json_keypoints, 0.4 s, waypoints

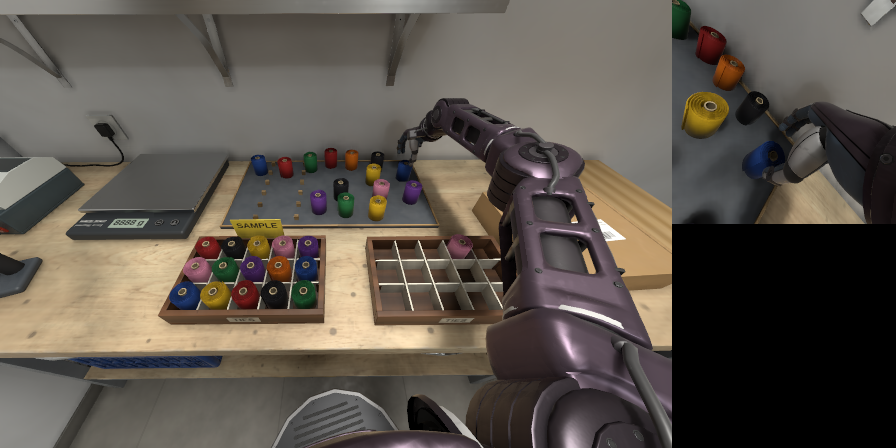R 678 -405 91, 8 0 -100, 100 -4 8, 54, tips 12 6 104, 20 73 105, 6 73 105, -8 34 55, -18 33 50. Base. Camera 128 -24 461, 66 -18 -73, -27 -96 0
{"arm": {"points": [667.8, -405.0, 210.8, 640.7, -403.6, 88.2, 714.4, -406.2, 94.2], "thumb": [12.2, 6.1, 104.3], "index": [20.5, 72.7, 105.3], "middle": [5.6, 72.7, 105.4], "ring": [-8.4, 34.0, 55.3], "little": [-18.2, 32.5, 49.9]}, "base": [0.0, 0.0, 0.000]}

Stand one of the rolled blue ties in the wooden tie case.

{"arm": {"points": [666.4, -411.1, 179.7, 640.0, -409.8, 56.9, 714.3, -412.5, 63.6], "index": [20.4, 72.8, 105.3], "middle": [5.6, 72.6, 105.4], "ring": [-8.4, 34.2, 55.2], "little": [-17.8, 32.4, 49.6]}, "base": [-0.1, -0.1, 0.000]}
